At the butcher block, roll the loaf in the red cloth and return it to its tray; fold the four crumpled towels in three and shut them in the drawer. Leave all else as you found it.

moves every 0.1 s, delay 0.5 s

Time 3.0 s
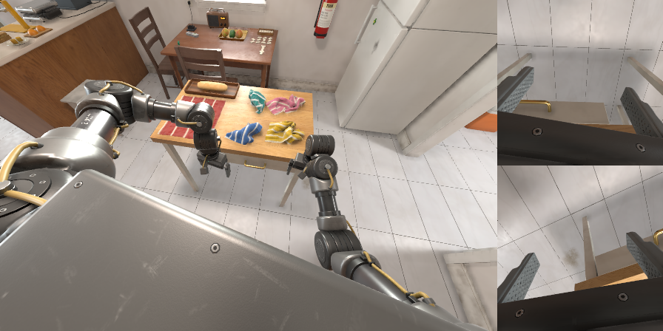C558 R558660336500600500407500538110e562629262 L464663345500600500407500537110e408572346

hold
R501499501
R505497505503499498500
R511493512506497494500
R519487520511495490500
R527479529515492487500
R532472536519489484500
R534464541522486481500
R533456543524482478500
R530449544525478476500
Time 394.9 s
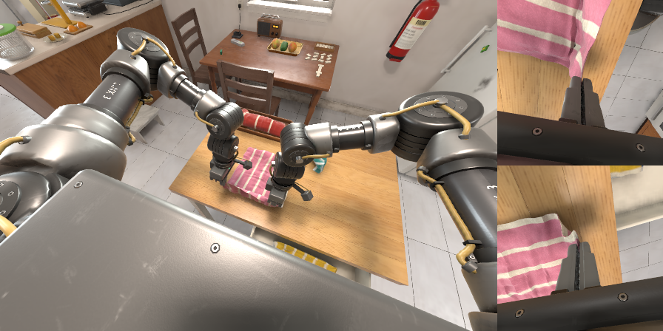C558 R524649304493599486462484409002e582554304 L475649325488598488463484408002e437550356

R510509520496501502500 L510509521496502500500
R509510518496501502500 L509510518496501501500
R508511516497502502500 L508511516496501501500
R507512514497501502500 L507513515497501501500
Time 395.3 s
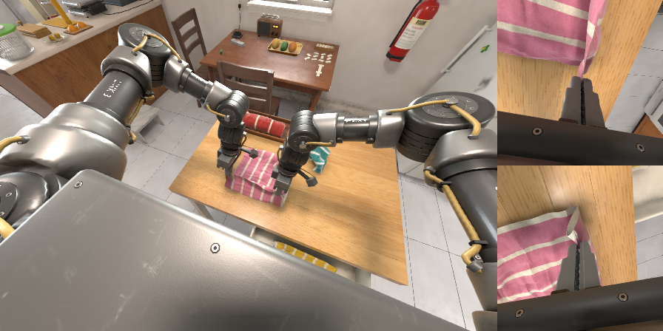C558 R529650314489598481461478411002e586554304 L480649335486597482461478410002e439548356

R506513512497501502500 L507513513497501501500
R505513510497501502500 L506514511497501501500
R504513509498501501500 L505513509497501501500
R503512508498501501500 L504513508497500501500
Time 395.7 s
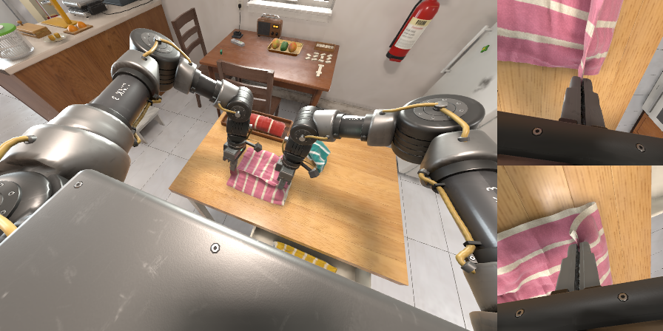C558 R533654322486596476460473413002e584556304 L484653343485596477460473412002e444550356

R503512506497500501500 L503512507
R503512505497500501500 L502512506498500501500
R503511505498500501500 L503511506498500501500
R502509503498500501500 L502510504497500501500
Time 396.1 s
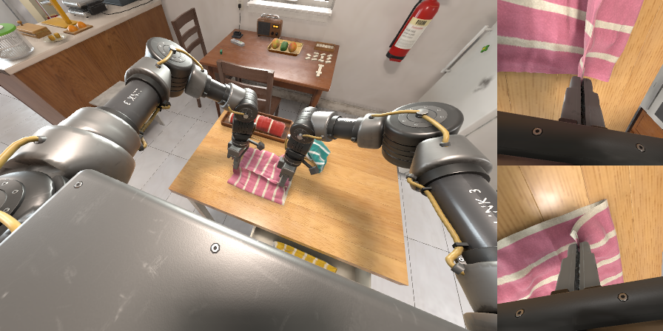C558 R535658326483595473459468414002e582560304 L486658348484595473459468414002e450554355

R501506502498500501500 L502507503498500501500
R501503501
R500501500
hold
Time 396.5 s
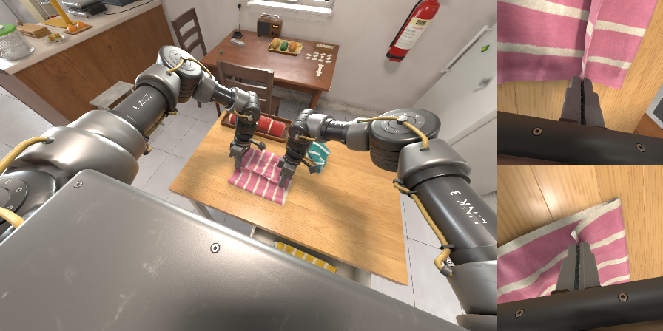C558 R536663329482594469459465416002e577564304 L488663350483594470460465415002e455558354

L500500499499500500500
hold
hold
hold
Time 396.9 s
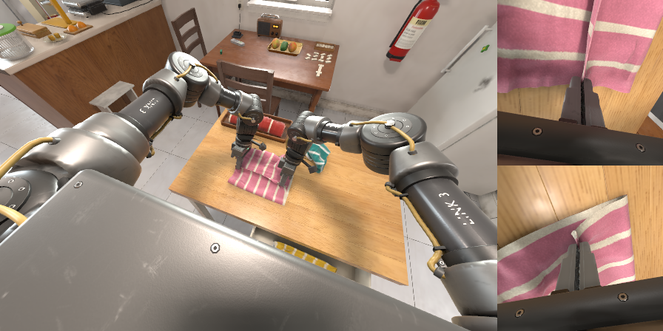C558 R537665330481593468460463416002e574566304 L488665351482593468460463416002e458561353

R503500501499500500500 L503500501
R506500502499500499500 L506500501
R507500502 L507500501500500499500
R505500502500499499510 L506500501500500499510
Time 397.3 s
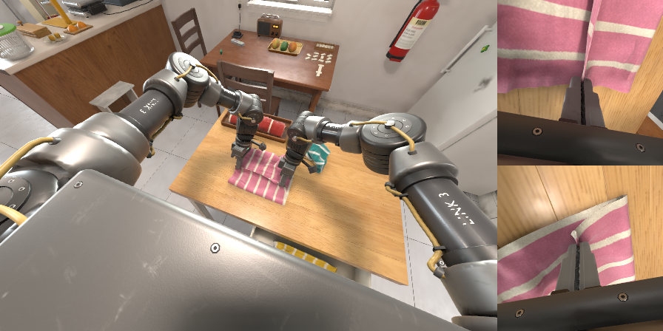C558 R537665330481593468460463416002e574566304 L488665351482593467460462416002e459561353

R503500501501499499507 L503499501500500499508
R500500501501500499516 L501499500501500499516
R500500500502500499500 L500499500502500499500
R500500500503500499500 L500500500503500498500
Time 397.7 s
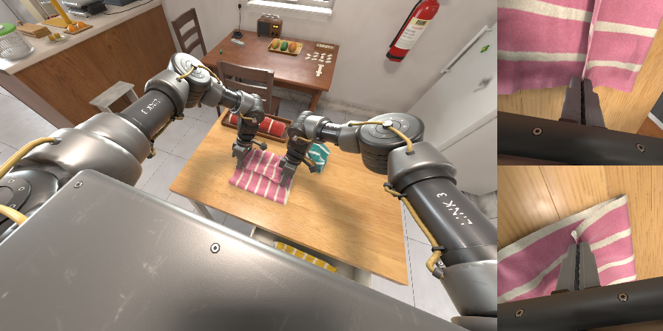C558 R538665330482593467459462417002e573566304 L490666352482593467460462416002e460561353

R501500500507500497500 L500501500507500497500
R501501500511500495500 L500501500511500495500
R500501500514500494500 L500501500514500495500
R499501500515500494500 L500501500515500494500
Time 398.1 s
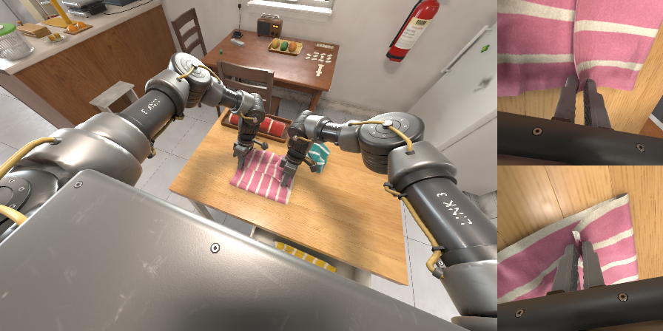C558 R539666331483593468459464416013e573566305 L491665352483593468460464416010e460561353

R500500500515501494500 L501501500515500494500
R501501501514501495500e510493499 L501500501514500494500
R501501504512500496500 L502501504512500495500
R503501507510500496500 L503501507510501496500
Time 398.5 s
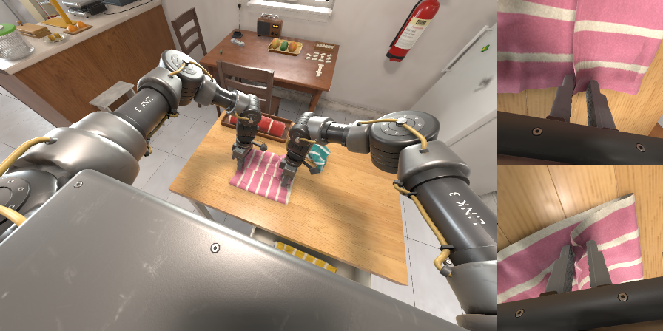C558 R539666331488597477458474413018e577565304 L491666352487597478458474413018e455560354

R505501511509500496500 L505501511509500496500
R507501513508500497500 L506501513508500497500
R507500515506500498500 L507500515506500498500
R507499515 L507499515
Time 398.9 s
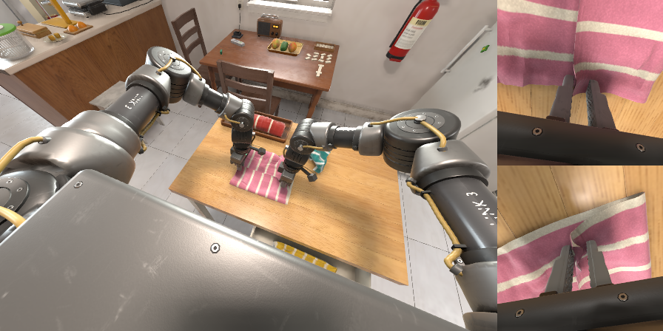C558 R539666331495600497456495410018e583563303 L491666353495600497457495410018e448558355

R507497516 L508497516
R508496517500500500503 L508496517500500500503
R508495518499500501500 L508495518499500500500
R508494518498499501505 L508494518498499500505
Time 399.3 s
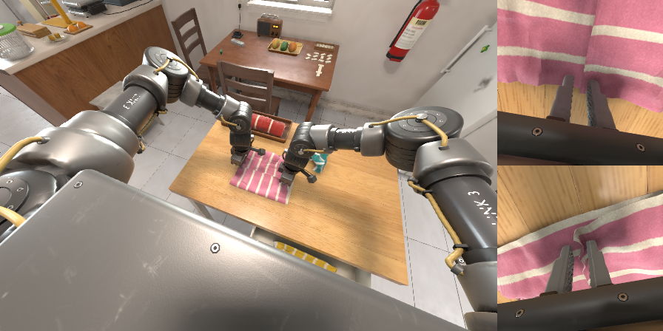C558 R541667335499600508456507410018e584562303 L493667357499600508457507410018e446559355

R509493518498499501500 L508493518497499500500
R510492518499499501503 L508492518497499500503
R510490519499499501500 L508491518497499500500
R510489519498499501500 L508491518497499500500
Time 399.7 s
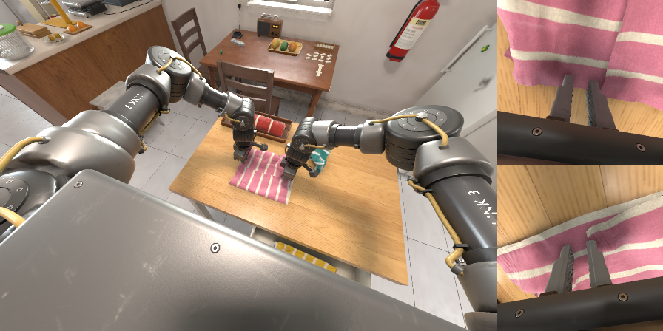C558 R544666341500600509456508410019e583561303 L496666363500600509457508410018e448558355

R511487520498499501500 L508489519497499500500
R512487520498499501505 L508489520498499500505
R513486521499499501500 L509487520498499499500
R512487519499499501500 L509488519498499500500
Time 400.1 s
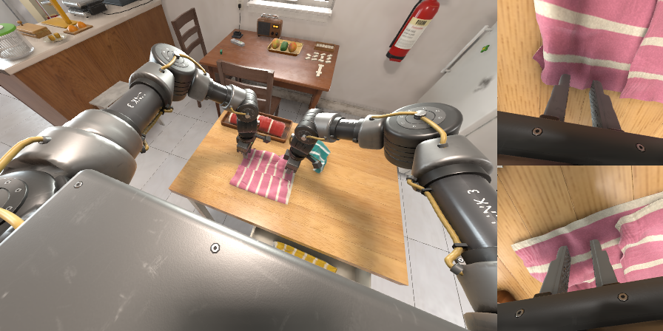C558 R548663348498600507457506410026e582560304 L499663370500600506458505410026e451557355

R508490513499499501500 L506491513498499500500
hold
hold
hold
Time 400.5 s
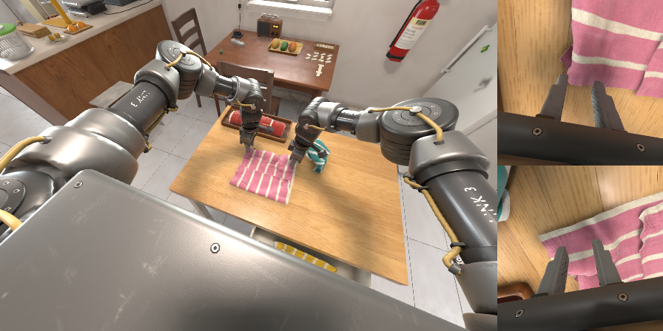C558 R552658356497600504459503409031e579558305 L502659377500600502459502409031e456555354

R501502503501499501500 L504503503
R502504505501498502500 L508506507500499500500
R502507507501498502500 L511509508
R501507507501497502500 L511508508500499500497
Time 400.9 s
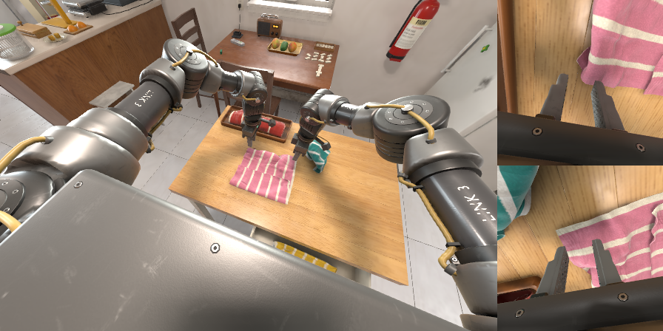C558 R554655361495600503460501408031e576557305 L504656382500600500460500408031e460554354

R500506507501497503500 L510507506501499500497
R500505506 L507507506501498500500
R500505505500498503500 L505508504
R500506505501497503500 L504508502500499500500
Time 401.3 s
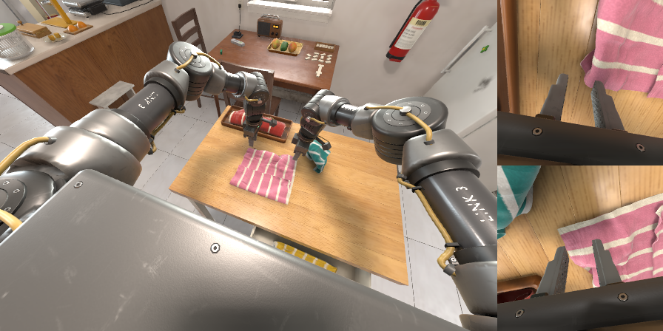C558 R555656362494600504461501408031e576558305 L506658383500600500461500408031e462555353

R501505505501497503500 L503507501
R500505505501497502500 L501507500
R500504504501498502500 L500507500
R500505502500498502500 L500507499
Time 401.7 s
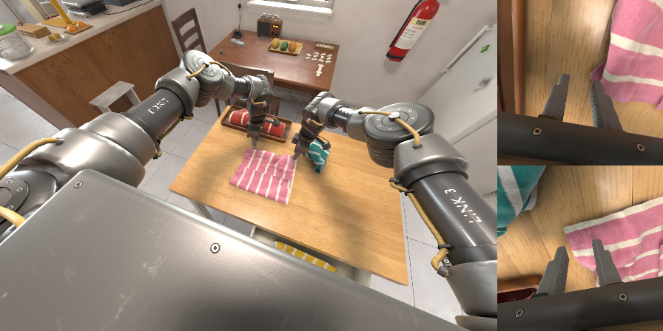C558 R555658364491599505464501407031e574561305 L509661386500600500462500407028e468559351

R500505502500498503500 L500506500
R499505501501497503500 L501505500
R500504501 L500504499
R500504500 L499503496
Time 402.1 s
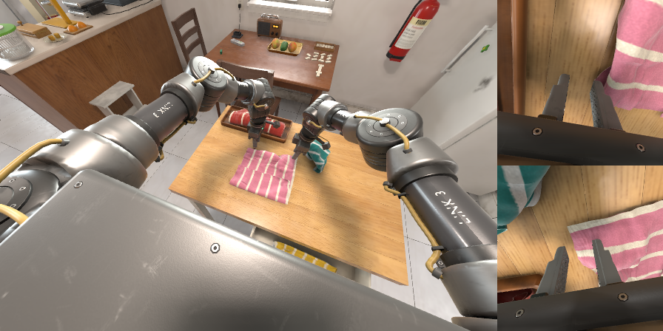C558 R555660366487599505468501405031e572564305 L510663386500600500463500407028e471562350

R500504500 L497502494
R499503500 L497501494
R499503500 L498501494
R500503500 L498501495
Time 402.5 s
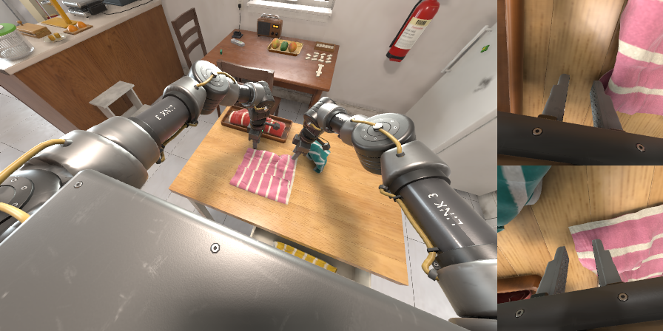C558 R555663367483598505471500404031e571567304 L510666386500600500463500407028e472564349

R501504499 L498501495
R501503500 L498501496
R500503500 L499501496
R500502500 L499501497
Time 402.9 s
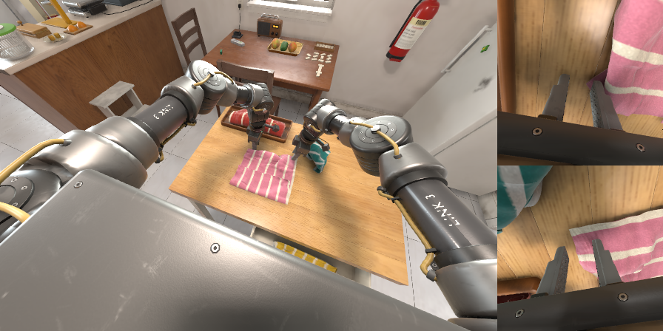C558 R555664367483598506471500404031e571568304 L510667384500600500463500407028e470564350

R500503499
R500503500
R500502500
hold
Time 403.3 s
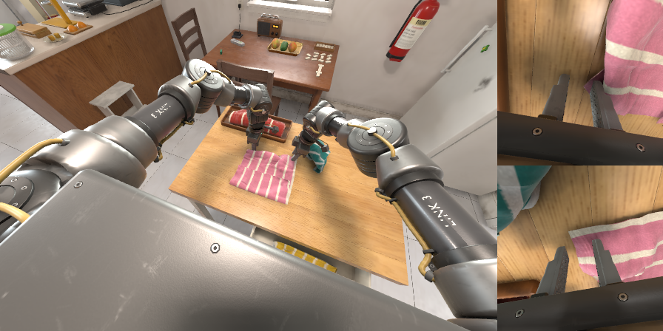C558 R555665367483598505471500404031e570570304 L509667383500600500463500407028e468564351

hold
R500501500 L499499498
R500503500 L499499496499500500500
R500505500 L498499494
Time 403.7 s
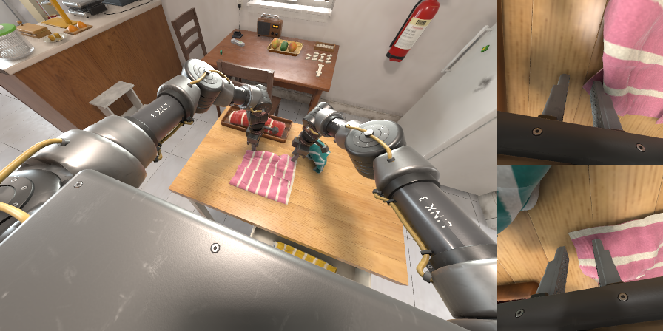C558 R555666367483598505471500404031e568571304 L509667382500600500463500407028e467564351

R500505500 L498499495
R500504500 L499499496
R500504499 L500499498499500501500
R500503499 L500501498
R500503499 L500503499
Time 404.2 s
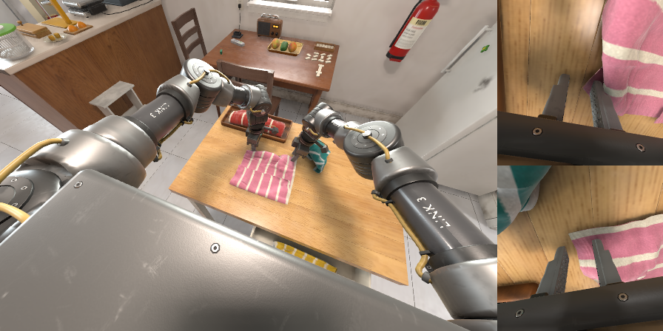C558 R555667367483598505471500404031e568572304 L509667381500600500463500407028e467563351

R500504499 L500505500
L500506500
L500506500
R500505499 L500505500
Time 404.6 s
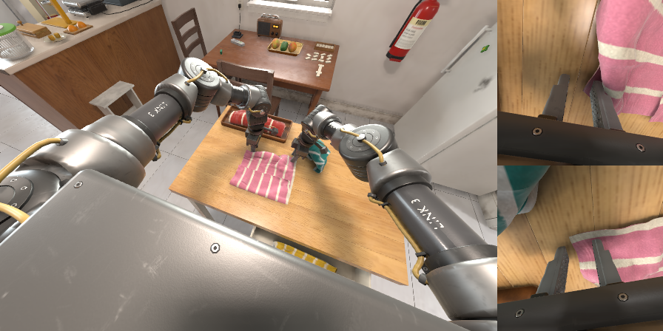C558 R555668367483598506471500404031e567573303 L508667380500600499463499407028e466563351

hold
R500505499499500500494 L500502500500500500495
hold
R500505498499500500489 L500503500499500500490
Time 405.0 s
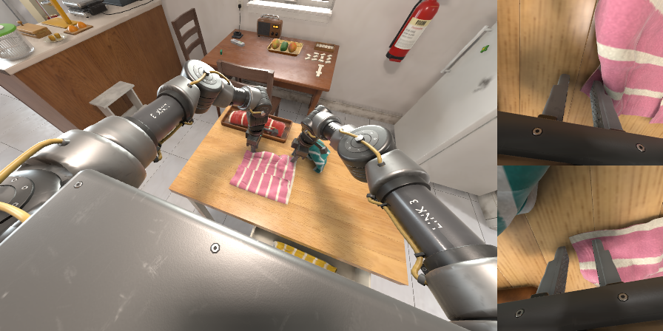C558 R555669367483598506471500404031e567574304 L508669380499600498463498407028e467565351

R500504498 L500502500
R500504499499500500494 L500503500499500500495
R500504498
R499504498499500500496 L499502499499500500496
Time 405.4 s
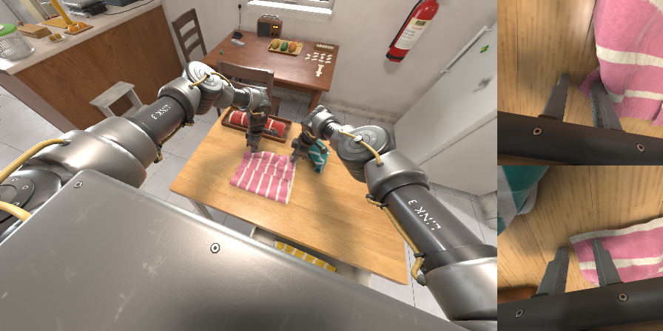C557 R555669368483598505471500404031e566574304 L508669380499600498463498407028e468565351

hold
R500504498499500501497 L500503499499500501497
hold
R499504498 L500503499
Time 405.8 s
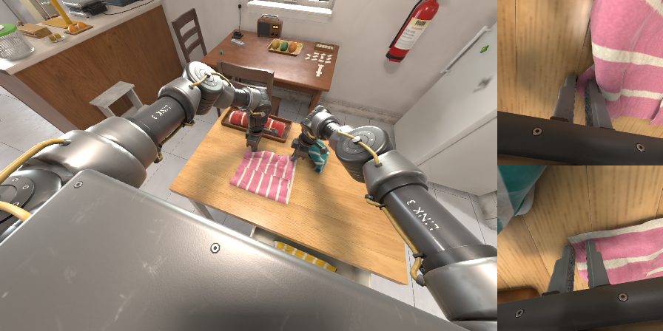C557 R555669367483598504471499404014e565574304 L508669380499600497463497407013e468565351

R499504497499500500500 L500503499499500500500
R499504497498500500500
hold
hold
